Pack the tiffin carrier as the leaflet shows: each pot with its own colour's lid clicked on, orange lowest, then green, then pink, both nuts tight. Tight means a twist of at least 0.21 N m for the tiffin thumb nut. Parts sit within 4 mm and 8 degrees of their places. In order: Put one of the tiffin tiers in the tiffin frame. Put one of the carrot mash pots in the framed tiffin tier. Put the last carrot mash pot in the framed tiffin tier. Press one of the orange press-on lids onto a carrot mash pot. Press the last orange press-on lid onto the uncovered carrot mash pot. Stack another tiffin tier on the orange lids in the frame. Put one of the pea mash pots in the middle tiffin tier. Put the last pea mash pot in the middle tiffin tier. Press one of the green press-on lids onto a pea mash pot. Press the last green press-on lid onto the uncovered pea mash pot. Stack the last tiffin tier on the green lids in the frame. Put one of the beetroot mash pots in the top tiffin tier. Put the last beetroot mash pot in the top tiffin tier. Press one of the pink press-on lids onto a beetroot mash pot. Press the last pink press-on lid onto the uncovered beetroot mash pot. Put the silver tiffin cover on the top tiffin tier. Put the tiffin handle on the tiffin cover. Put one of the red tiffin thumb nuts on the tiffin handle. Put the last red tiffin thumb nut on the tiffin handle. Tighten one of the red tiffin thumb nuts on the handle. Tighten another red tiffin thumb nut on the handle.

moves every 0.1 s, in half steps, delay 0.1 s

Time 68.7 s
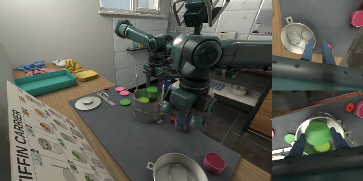C528 R523569391499600500567501425062e483502453 L537563319499600500573500568022e612510327

L511536478500460500500e508506498
L509544484500460500500
L506546488500462500500
L504544494500468500500
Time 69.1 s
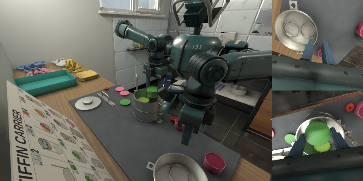C528 R523569391499600500566501425062e483502453 L538572315499600500550500586022e613513326

L502538496500474500500
L500522498500486500500
L500508500
hold
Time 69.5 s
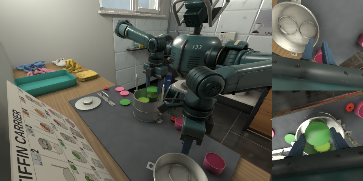C528 R523569391499600500566501425062e483502453 L539577314499600500539500592022e613515326

hold
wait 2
R500510500502500498500
R500520500
R500526500
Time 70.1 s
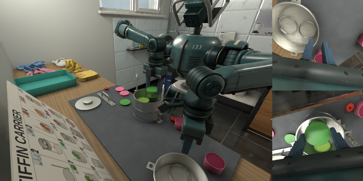C528 R523570391500600501566501425062e482504452 L539577314499600500540500592022e613515326

R502526502
R502524502e500504496
R500522500
R500522500
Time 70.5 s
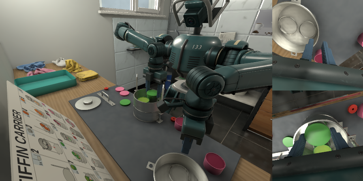C528 R523575391500600501566501425062e482505451 L539577314499600500540500592022e613515326

R500522500
hold
R500514500
hold
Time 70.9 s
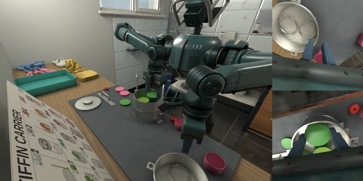C528 R523577391500600501566501425062e482506451 L539577314499600500540500592022e613515326

hold
R500508500502500498514
R500504500502500498509
R500500500
R500490500 L500498500
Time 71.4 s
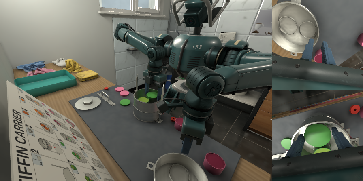C528 R523578391500600502566501425071e482506451 L539577314499600500540500592022e613515326

R500468500
R498442500498502500506
R498418500498504500500
R496404502500508500500e513454519
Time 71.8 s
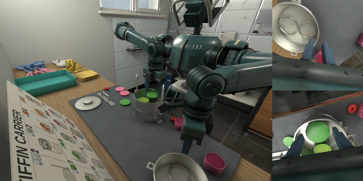C528 R523569391500600501566500425077e482502453 L539577314499600500540500592022e613515326

R484400507502510500500e513452525
R469404513502512502500
R447420524500512500500
R427442533500512500500
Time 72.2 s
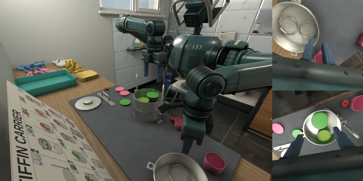C528 R518549393500600501560501420077e483494461 L539577314499600500540500592022e613515326

R412470540500512500500
R406494542500512500500
R408520542500512500500e472522561
R413540538502512502500e476524555
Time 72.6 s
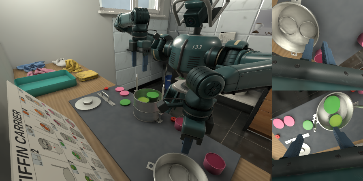C528 R500543401501600500553500415077e478497474 L539577314499600500540500592022e613515326

R429562531502512502500e478532543
R449582524500512500500e479540531
R469598515500510500500e481542519
R484602507500510500500
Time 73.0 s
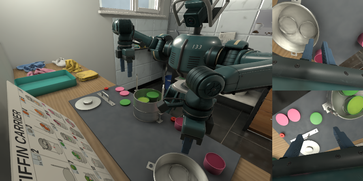C528 R486558408501600501545500411077e473505482 L539577314499600500540500592022e613515326

R496604502500510500500
R500602500500508500500
R500586500500508500500
R500564500
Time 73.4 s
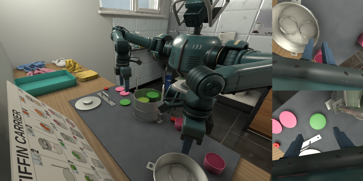C528 R485580408501600501539501408077e470514480 L539577314499600500540500592022e613515326

R502536500
R500512500498502502500
R500500500e502492500
R500498500500500500500
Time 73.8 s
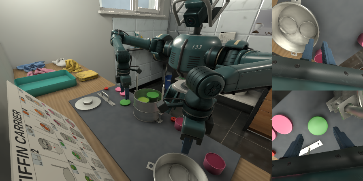C528 R485586408500600501537501407077e470515480 L539577314499600500540500592022e613515326

hold
hold
R500518500
R500536500
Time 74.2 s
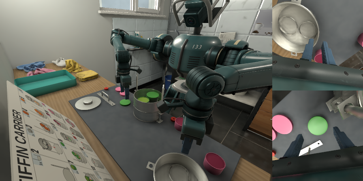C528 R485586408501600501537501407077e470515479 L539577314499600500540500592022e613515326

R502550500
R502552500
R502544500
R500532500498500500479
